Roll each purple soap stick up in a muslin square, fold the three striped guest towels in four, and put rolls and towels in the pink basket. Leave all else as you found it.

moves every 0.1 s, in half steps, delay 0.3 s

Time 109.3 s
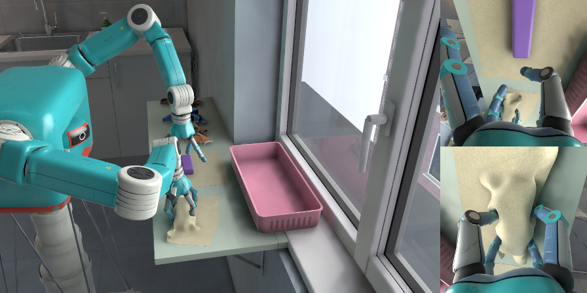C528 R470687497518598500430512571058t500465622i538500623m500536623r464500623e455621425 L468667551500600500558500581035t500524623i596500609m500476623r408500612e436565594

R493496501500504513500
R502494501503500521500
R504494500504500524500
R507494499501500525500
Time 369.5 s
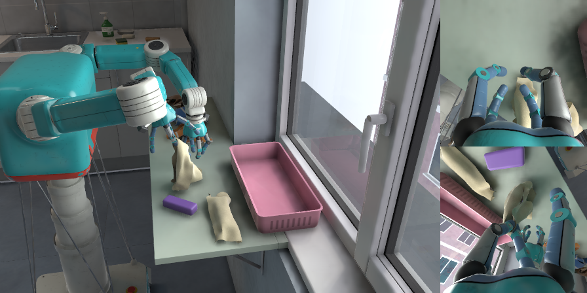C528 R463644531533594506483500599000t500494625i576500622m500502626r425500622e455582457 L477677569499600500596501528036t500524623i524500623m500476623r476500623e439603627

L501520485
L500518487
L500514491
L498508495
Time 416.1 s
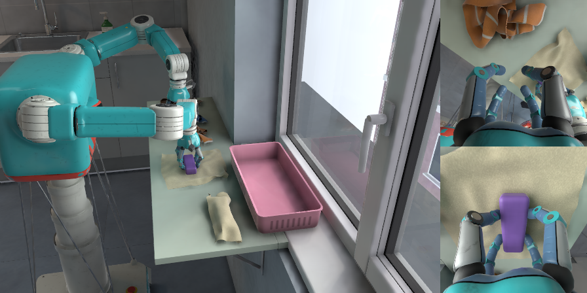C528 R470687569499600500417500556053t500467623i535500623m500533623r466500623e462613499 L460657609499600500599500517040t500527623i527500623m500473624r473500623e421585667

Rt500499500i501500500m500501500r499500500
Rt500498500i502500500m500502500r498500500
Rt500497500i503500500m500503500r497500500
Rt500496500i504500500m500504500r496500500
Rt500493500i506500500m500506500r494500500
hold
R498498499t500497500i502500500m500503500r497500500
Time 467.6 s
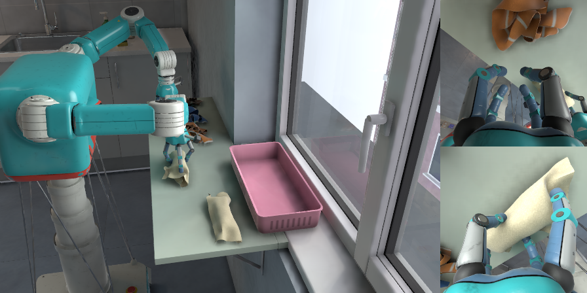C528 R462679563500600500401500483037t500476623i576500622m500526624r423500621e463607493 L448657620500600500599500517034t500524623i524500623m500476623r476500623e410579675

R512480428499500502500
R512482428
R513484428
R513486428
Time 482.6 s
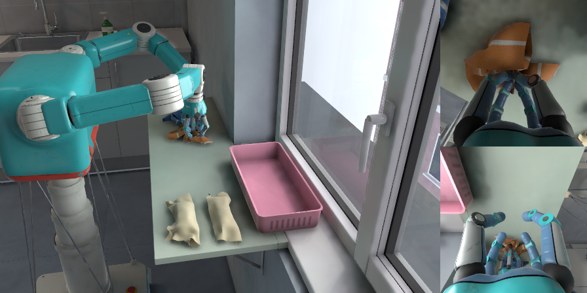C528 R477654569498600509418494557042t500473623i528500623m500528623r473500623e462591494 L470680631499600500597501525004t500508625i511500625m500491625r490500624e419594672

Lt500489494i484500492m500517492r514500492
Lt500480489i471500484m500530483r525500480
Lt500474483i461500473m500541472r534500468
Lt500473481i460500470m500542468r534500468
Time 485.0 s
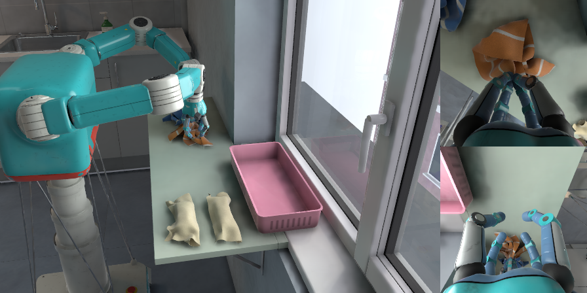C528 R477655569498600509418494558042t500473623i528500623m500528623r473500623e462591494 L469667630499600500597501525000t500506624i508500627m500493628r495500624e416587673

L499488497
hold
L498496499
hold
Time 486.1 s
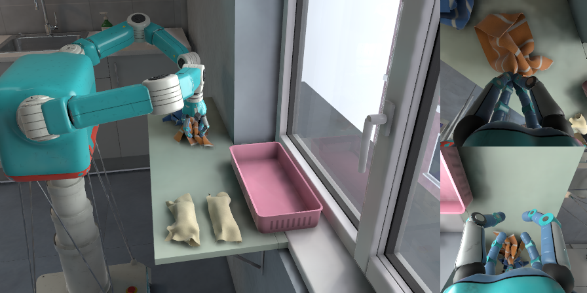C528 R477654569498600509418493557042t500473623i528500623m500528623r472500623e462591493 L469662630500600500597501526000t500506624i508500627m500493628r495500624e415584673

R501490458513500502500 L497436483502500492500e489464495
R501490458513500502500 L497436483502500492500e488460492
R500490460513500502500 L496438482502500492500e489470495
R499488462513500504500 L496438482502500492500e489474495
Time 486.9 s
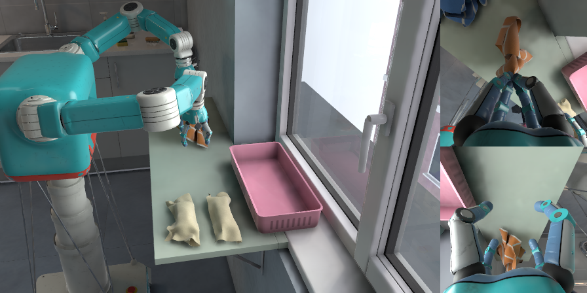C528 R478651553495596527419480555089t500449623i551500623m500551623r449500623e461593467 L468638623511599502596488525000t500506624i508500627m500493628r495500624e410571671

R501490471514500503500 L500444469501500489500
R501488471514500503500 L497446465500500491500
R497488474513500502500 L496448462502500492500
R497488479513500502500e483500462 L497448461503500490500
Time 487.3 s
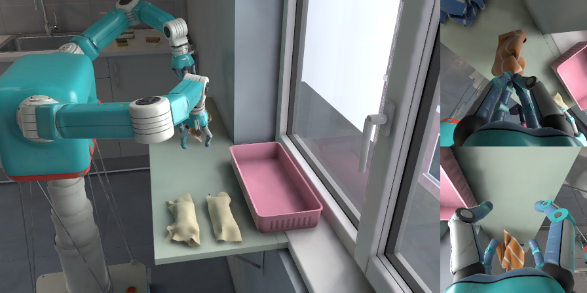C528 R478649546493593537419473553089t500449623i551500623m500551623r449500623e458595456 L468625618519598504595481525000t500506624i508500627m500493628r495500624e409565668

R499488479514500503500 L500448460501500489500
R500488478514500503500 L498450459503500490500e501470471
R499488479514500503500 L498448459503500490500e500466469
R499488479514500503500 L497452461503500490500
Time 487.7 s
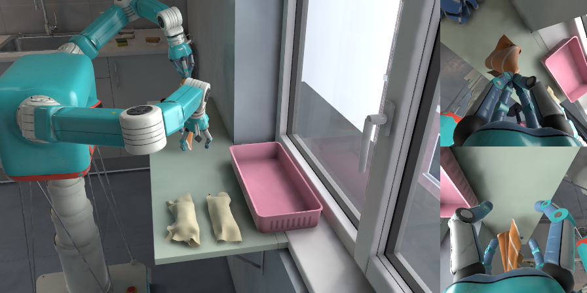C528 R478647541492588546420467550089t500449623i551500623m500551623r449500623e454596448 L468614609526597505593474525000t500506624i508500627m500492628r495500624e410560663

R497488479514500503500 L497450461501500489500
R499488479514500503500 L497448461501500489500
R499490479514500503500 L498448459503500490500
R498488481514500503500 L499452462502500492500
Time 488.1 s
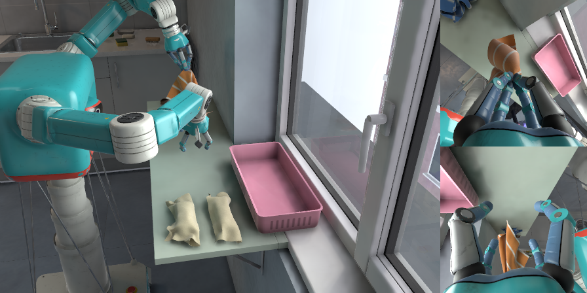C528 R478645536490583556421460546089t500449623i551500623m500551623r449500623e450598441 L468603600533594506591466524000t500506624i508500627m500493628r495500624e410554656

R497490483513500502500 L499462470502500492500
R498492490508500502500 L499472479501500494500
R497496496 L498484490
L496494498
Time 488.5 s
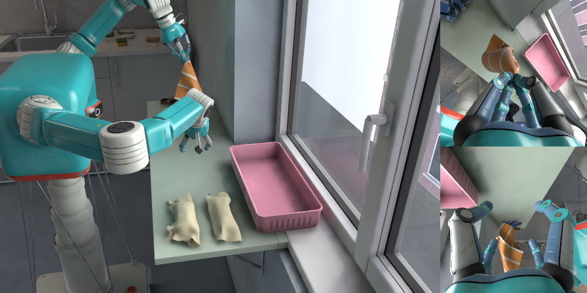C528 R478642532489576564422454541089t500449623i551500623m500551623r449500623e446600435 L469592592539592507588460524000t500506624i508500627m500493628r495500624e410549649

hold
L498496499
hold
R500496500
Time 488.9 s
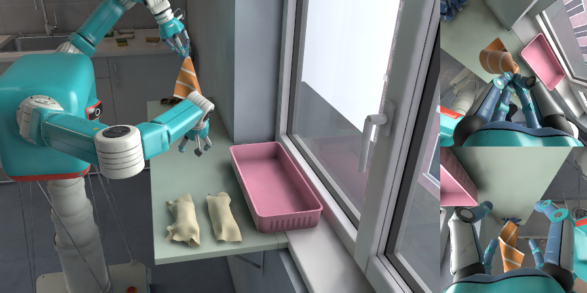C528 R478642531489574566422452540089t500449623i551500623m500551623r449500623e446601434 L469590590541591507588458524000t500506624i508500627m500493628r495500624e410548648

hold
hold
hold
hold
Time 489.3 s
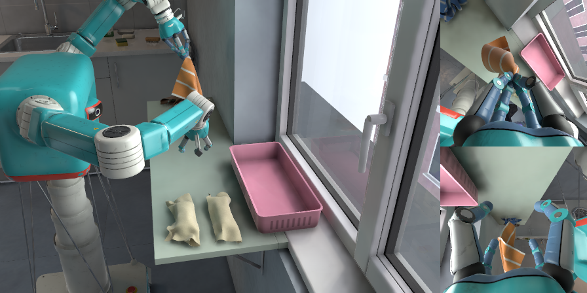C528 R478642531489574566422452540089t500449623i551500623m500551623r449500623e446601434 L469590590541591507588458524000t500506624i508500627m500493628r495500624e410548648

hold
hold
hold
hold
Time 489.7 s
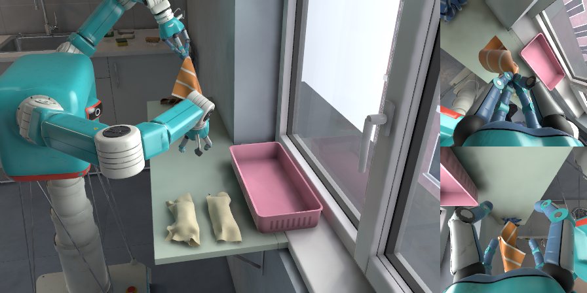C528 R478642531489574566422452540089t500449623i551500623m500551623r449500623e446601434 L469590590541591507588458524000t500506624i508500627m500493628r495500624e410548648

hold
hold
hold
hold
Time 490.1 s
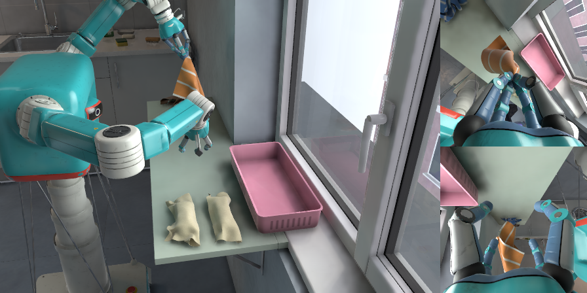C528 R478642531489574566422452540089t500449623i551500623m500551623r449500623e446601434 L469590590541591507588458524000t500506624i508500627m500493628r495500624e410548648

hold
hold
hold
hold
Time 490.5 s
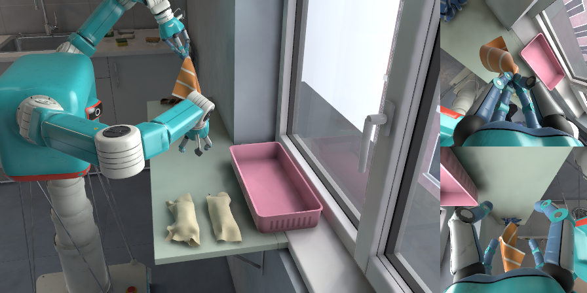C528 R478642531489574566422452540089t500449623i551500623m500551623r449500623e446601434 L469590590541591507588458524000t500506624i508500627m500493628r495500624e410548648

hold
hold
hold
hold
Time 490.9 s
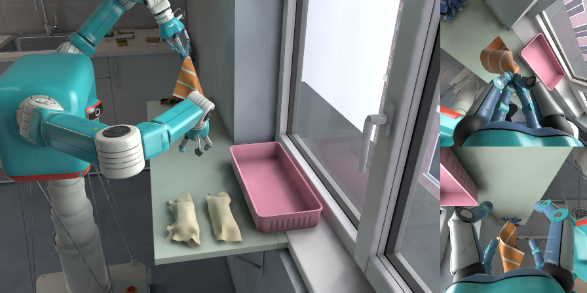C528 R478642531489574566422452540089t500449623i551500623m500551623r449500623e446601434 L469590590541591507588458524000t500506624i508500627m500493628r495500624e410548648

hold
hold
hold
hold
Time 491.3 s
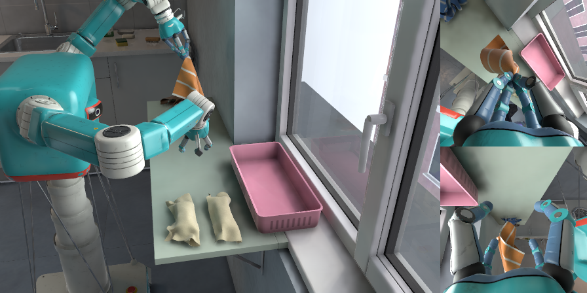C528 R478642531489574566422452540089t500449623i551500623m500551623r449500623e446601434 L469590590541591507588458524000t500506624i508500627m500493628r495500624e410548648

hold
hold
hold
hold
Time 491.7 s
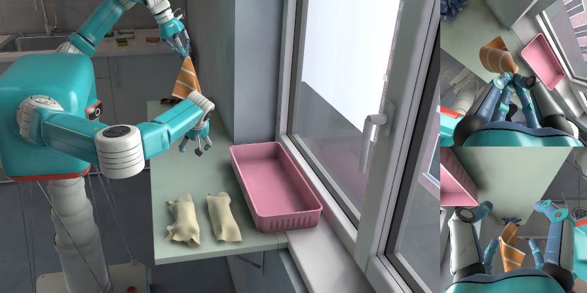C528 R478642531489574566422452540089t500449623i551500623m500551623r449500623e446601434 L469590590541591507588458524000t500506624i508500627m500493628r495500624e410548648

hold
hold
hold
hold
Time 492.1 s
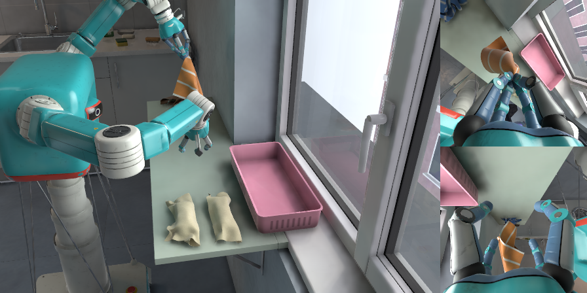C528 R478642531489574566422452540089t500449623i551500623m500551623r449500623e446601434 L469590590541591507588458524000t500506624i508500627m500493628r495500624e410548648

hold
hold
hold
hold
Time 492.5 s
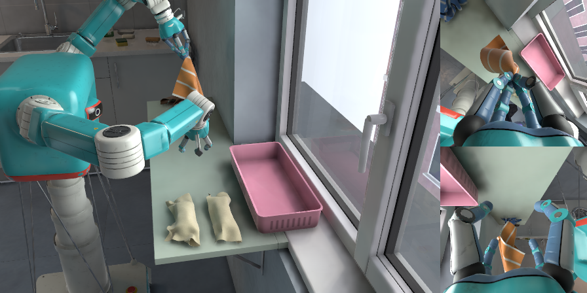C528 R478642531489574566422452540089t500449623i551500623m500551623r449500623e446601434 L469590590541591507588458524000t500506624i508500627m500493628r495500624e410548648

hold
hold
hold
hold
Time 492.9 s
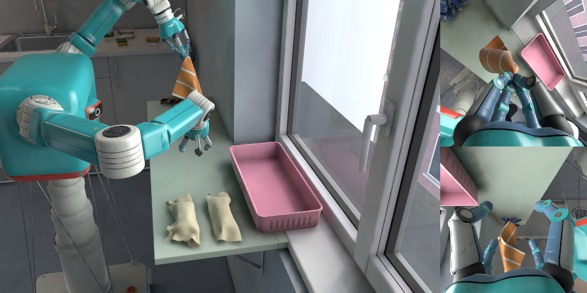C528 R478642531489574566422452540089t500449623i551500623m500551623r449500623e446601434 L469590590541591507588458524000t500506624i508500627m500493628r495500624e410548648

hold
hold
hold
hold
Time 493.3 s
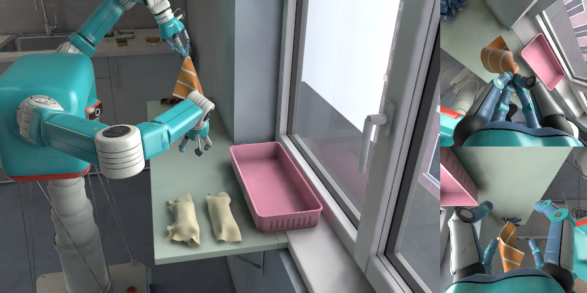C528 R478642531489574566422452540089t500449623i551500623m500551623r449500623e446601434 L469590590541591507588458524000t500506624i508500627m500493628r495500624e410548648

hold
hold
hold
hold
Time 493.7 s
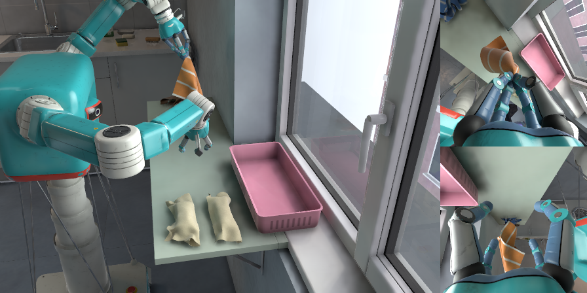C528 R478642531489574566422452540089t500449623i551500623m500551623r449500623e446601434 L469590590541591507588458524000t500506624i508500627m500493628r495500624e410548648

hold
hold
hold
hold
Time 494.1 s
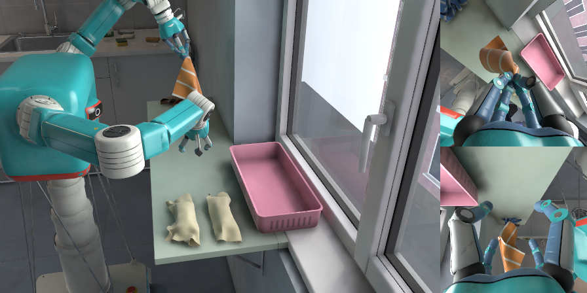C528 R478642531489574566422452540089t500449623i551500623m500551623r449500623e446601434 L469590590541591507588458524000t500506624i508500627m500493628r495500624e410548648

hold
hold
hold
hold
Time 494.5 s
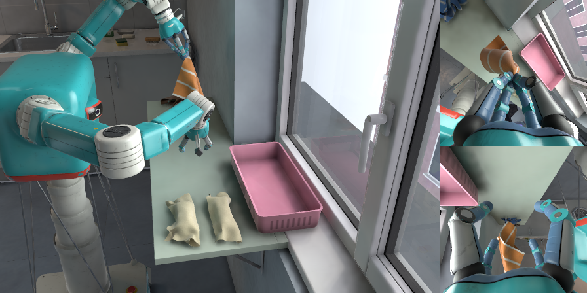C528 R478642531489574566422452540089t500449623i551500623m500551623r449500623e446601434 L469590590541591507588458524000t500506624i508500627m500493628r495500624e410548648

hold
hold
hold
hold
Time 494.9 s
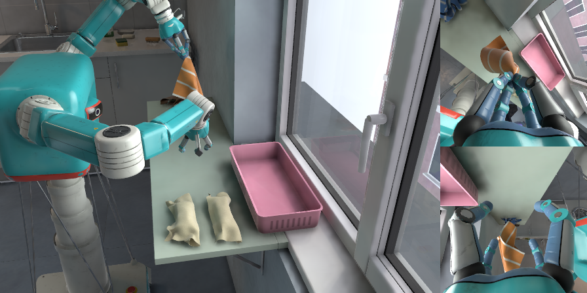C528 R478642531489574566422452540089t500449623i551500623m500551623r449500623e446601434 L469590590541591507588458524000t500506624i508500627m500493628r495500624e410548648

hold
R497498496 L500506491
R499500493498500499500 L502514479
R502500487496500498500 L503520468
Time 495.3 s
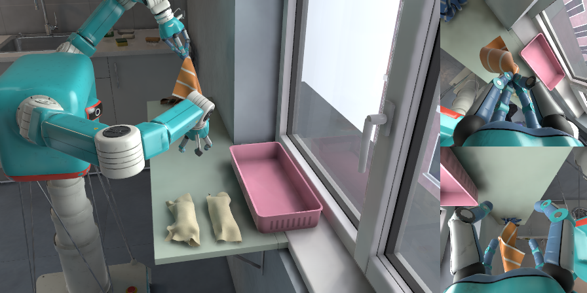C528 R478642531489574566422452540089t500449623i551500623m500551623r449500623e446601434 L469590590541591507588458524000t500506624i508500627m500493628r495500624e410548648

R501500485494500499500 L504526462
R501500485494500499500 L505528458
R501500485494500499500 L505528458
R501502485 L505528458
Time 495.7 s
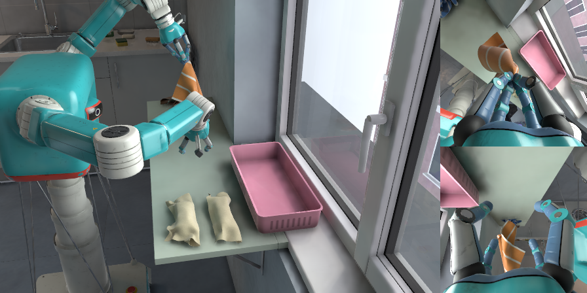C528 R479643529489576564422454541089t500449623i551500623m500551623r449500623e445600434 L470595584541591507588458524000t500506624i508500627m500493628r495500624e413549643

R501502485496498500500 L505528458
R501500485494500499500 L505528458
R500500487495500497500 L504528460
R499502488495500497500 L504528462
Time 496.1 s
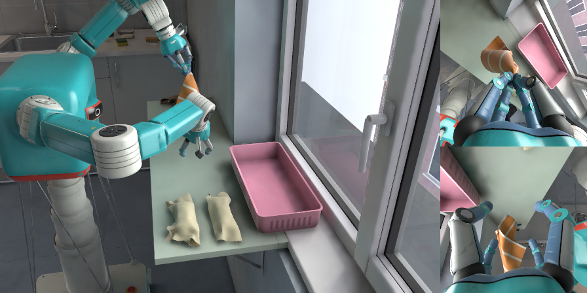C528 R479644525489579561421456543089t500449623i551500623m500551623r449500623e445600433 L471602574541591507588458524000t500506624i508500627m500493628r495500624e418551635

R501502489494500499500 L504528464e511506465
R499502493492500498500 L502526474e508506475
R499502497490500497500 L498526486
R497502501487500498500 L498526499
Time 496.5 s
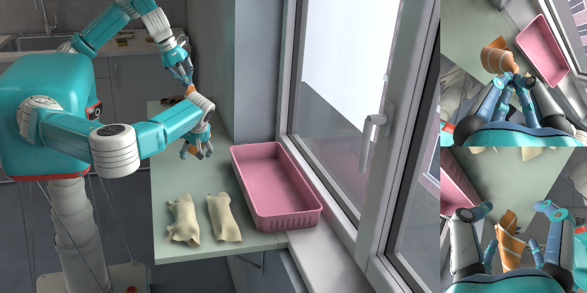C528 R480644523490581557421459545089t500449623i551500623m500551623r449500623e444599432 L473609565541591507588458524000t500506624i508500627m500493628r496500624e421553627

R498502504487500498500 L498524504
R496502507487500498500 L496524507
R496502507486500497500 L496524509
R497502510486500497500 L496524513
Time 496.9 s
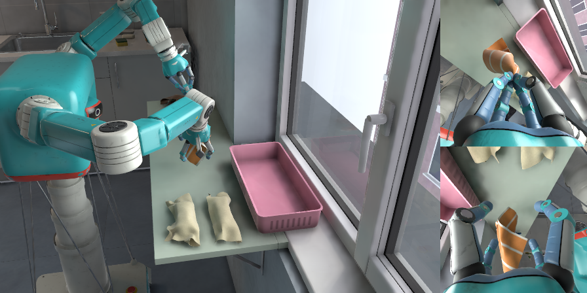C528 R480646522491586550420464548089t500449623i551500623m500551623r449500623e446597434 L473615564541591507588458524000t500506624i508500627m500493628r496500624e423555626

R497502510488500496500 L496524516499500502500
R497502510492500498500 L494524521499500506500
R495500511492500498500 L494522526499500506500
R496500512492500498500e511490519 L496522531498500508500
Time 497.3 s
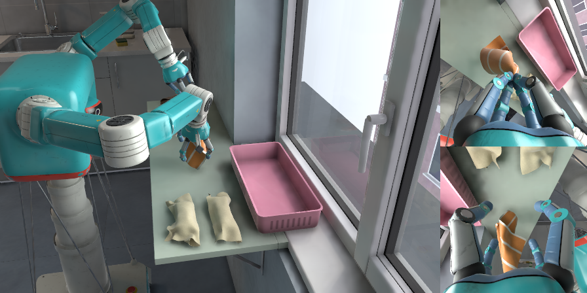C528 R480647524493591541420470552089t500449623i551500623m500551623r449500623e449596438 L473621567541591507588459524000t500506624i508500627m500493628r495500624e424557629

R496500512492500498500e511490519 L495522533498500508500
R496500512492500498500e511494519 L493524532498500508500
R496500512494500499500e512494521 L493522532499500506500
R496500512494500499500 L495524533499500506500
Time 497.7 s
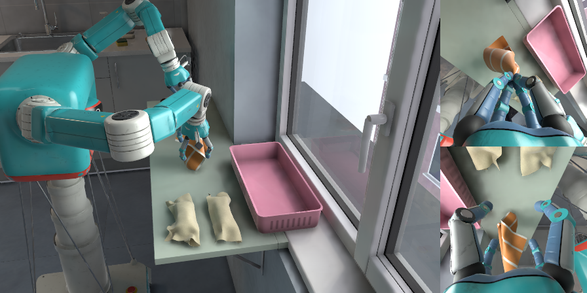C528 R479648527494593536419474553089t500449623i551500623m500551623r449500623e451594442 L472627573535593506590465524000t500506625i508500627m500493628r496500624e425560635

R496498512492500498500 L496518530499500506500
L496512518
L497502505501500503500
hold
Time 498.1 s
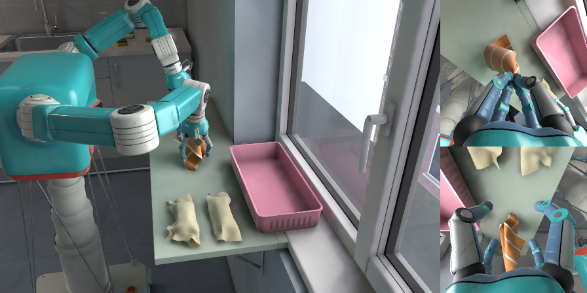C528 R479648529494595530419478555089t500449623i551500623m500551623r449500623e453593446 L471633580530595505592469525000t500506625i508500627m500493628r496500624e425563641

hold
R497498501
L497498501
R497498505498500499500 L496506512499500502500
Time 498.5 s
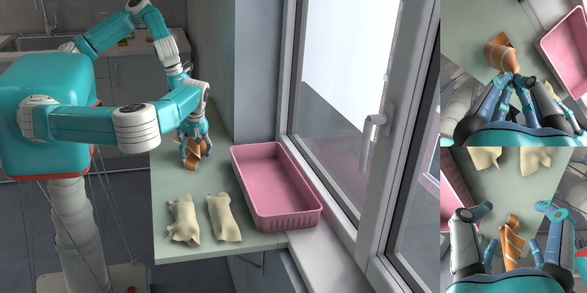C528 R479648529494595530419478555089t500449623i551500623m500551623r449500623e453593447 L471633581529596505592471525000t500506625i508500627m500493628r496500624e425564641

R496498509494500499500 L495516524497500505500
R496500512492500498500 L496522531498500508500
R498500513492500498500 L495522533498500508500
R496500513492500498500 L494522530499500506500
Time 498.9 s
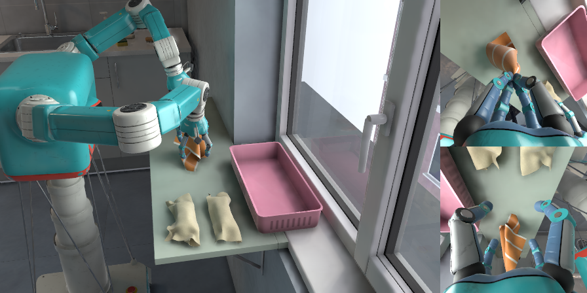C528 R478649530495596528419480555089t500449623i551500623m500551623r449500623e454593448 L470635584527596505593473525000t500506625i508500627m500493628r496500624e425565644

R495500515492500498500 L493522532499500506500
R495500515494500499500 L494524535499500506500
R496502516494500499500 L494526535
R496502516495500497500 L492526534
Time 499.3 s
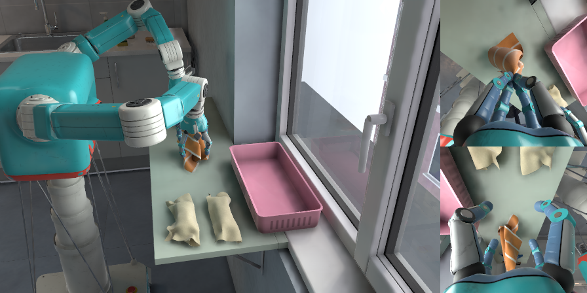C528 R478649533496598522419484556089t500449623i551500623m500551623r449500623e456592453 L469641591522598504594478525000t500506625i508500627m500493628r496500624e425569650

R494500517495500497500 L493526537
R494500517494500499500 L493526537
R496502518494500499500 L493528537
R495502520494500499500 L493528537
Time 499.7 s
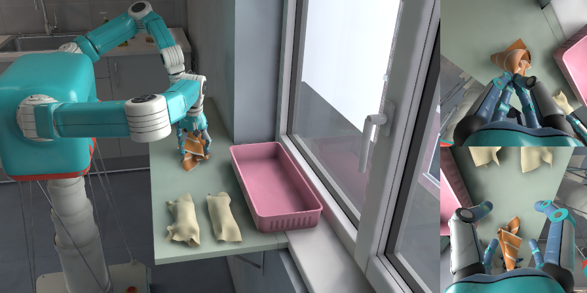C528 R477650537497598517419487557089t500449623i551500623m500551623r449500623e458592458 L468648599520598504595480525000t500506625i508500627m500493628r496500624e423572656

R495502520494500499500 L493526537
R495502520495500497500 L493526537e487508522
R495502520495500497500 L491528536
R496502518494500499500 L493526537500500500500
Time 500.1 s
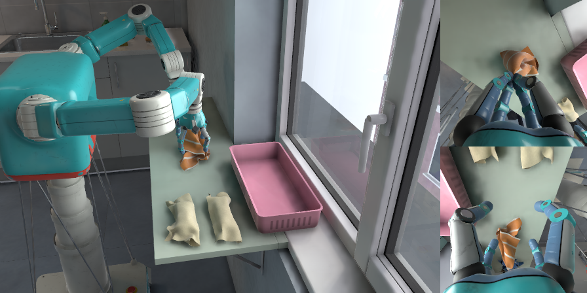C528 R476651541497599512419490557089t500449623i551500623m500551623r449500623e460591464 L467654608520598504595479525000t500506625i508500627m500493628r496500624e420575662

R495502520496500500500 L493526537
R495502520496500500500 L493528537
R496500518495500497500e503492526 L494528535
R495502520495500497500e503492530 L493526537
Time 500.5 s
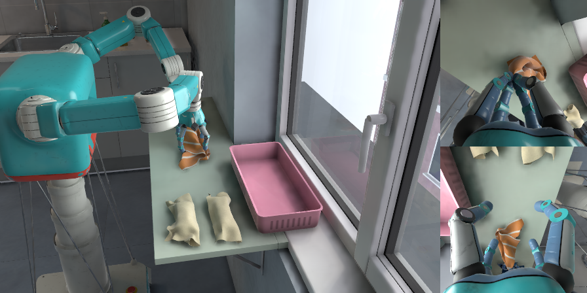C528 R476653545498600508419493558089t500449623i551500623m500551623r449500623e461592470 L466661616520598504595480525000t500506625i508500627m500493628r496500624e418578668

R495502520494500499500 L492526538
R495502520494500499500 L493528537
R495502520494500499500 L494526535
R496500513 L495520529
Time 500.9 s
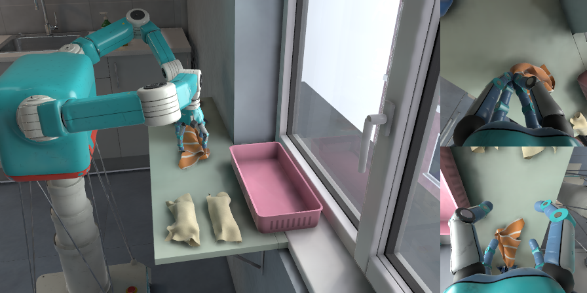C528 R475654550499600504419497558089t500449623i551500623m500551623r449500623e462591477 L465668624520598504595480525000t500506625i508500627m500493628r496500624e414582673

R496500509498500499500 L495514520
R497500505 L496506512
hold
hold
